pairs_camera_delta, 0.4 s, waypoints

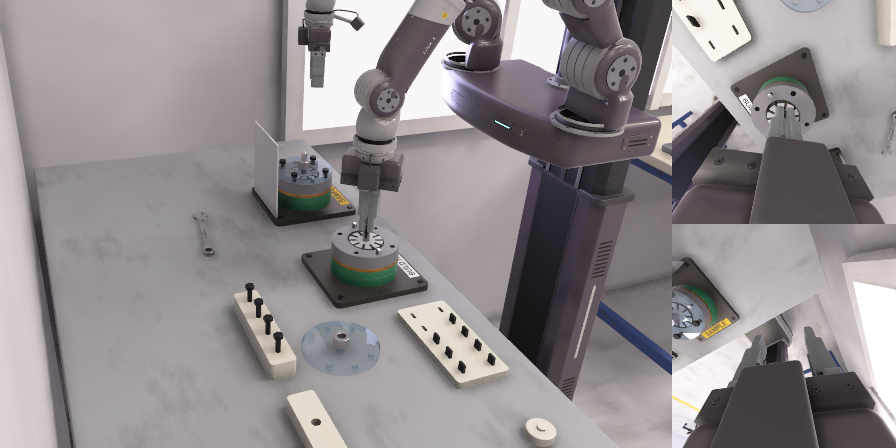R -45 -340 1626, -6 88 48, -8 -48 87, 56. L 53 -3 1180, -6 89 46, -98 -15 16, 3. Base. Camera 1527, 6 -88 -47

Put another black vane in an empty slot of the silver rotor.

R: position x=+0 y=+0 z=+0 | L: position x=-4 y=+11 z=+11 rotation rx=+0.3 ry=+0.4 rz=+0.3 grip=-3 | base forward=+0 left=+0 turn_left=+0.0
